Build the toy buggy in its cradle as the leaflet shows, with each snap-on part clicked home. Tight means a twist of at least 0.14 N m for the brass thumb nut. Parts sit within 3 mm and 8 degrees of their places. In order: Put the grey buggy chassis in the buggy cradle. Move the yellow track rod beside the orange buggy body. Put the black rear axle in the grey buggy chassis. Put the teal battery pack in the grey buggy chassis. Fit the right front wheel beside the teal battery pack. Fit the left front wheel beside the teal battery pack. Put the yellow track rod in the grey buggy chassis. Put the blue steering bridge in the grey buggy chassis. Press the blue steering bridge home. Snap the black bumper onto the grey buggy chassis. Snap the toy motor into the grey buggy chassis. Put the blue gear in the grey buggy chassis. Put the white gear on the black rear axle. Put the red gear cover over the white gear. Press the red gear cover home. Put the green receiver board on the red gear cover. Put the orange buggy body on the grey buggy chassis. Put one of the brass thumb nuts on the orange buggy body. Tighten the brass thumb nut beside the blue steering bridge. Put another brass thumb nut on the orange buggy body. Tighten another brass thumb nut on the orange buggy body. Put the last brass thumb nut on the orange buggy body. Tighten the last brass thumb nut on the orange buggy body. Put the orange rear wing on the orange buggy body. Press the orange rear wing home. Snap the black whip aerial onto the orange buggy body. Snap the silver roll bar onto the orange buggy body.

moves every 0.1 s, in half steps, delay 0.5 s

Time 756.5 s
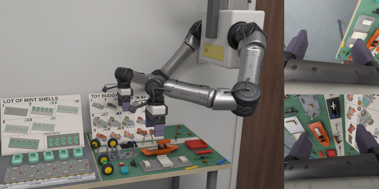C515 R481626639500600500471500596094e531600701 L518617533500600500471500596094e597577515

hold
B504500500
B514500500
B527500500
B540500500
B551500500
B559500500
B563500500
B564500500
B561500500
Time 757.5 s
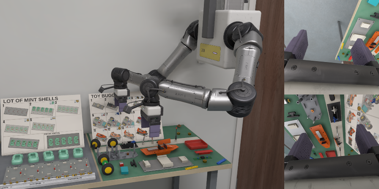C515 R469626635500600500471500596094e521600698 L506617529500600500471500596094e588577512

B556500500
B548500500
B538500500
B525500501
B512500501
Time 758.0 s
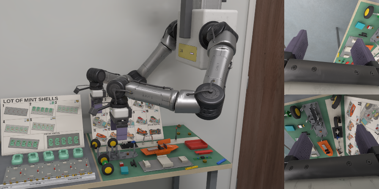C515 R437626626500600500471500596094e490600689 L474616519500600500471500596094e556577502

hold
hold
hold
hold
hold
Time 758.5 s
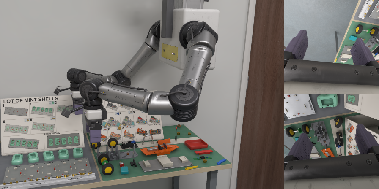C515 R423626621500600500471500596094e473600683 L459616515500600500470500596094e539577497

hold
R489466484500496503500 L504496524500500500486
R476430466497492507500 L508492550
R468410454496490508500e444448476 L511500575
R468412454497490507500e429428489 L514514593
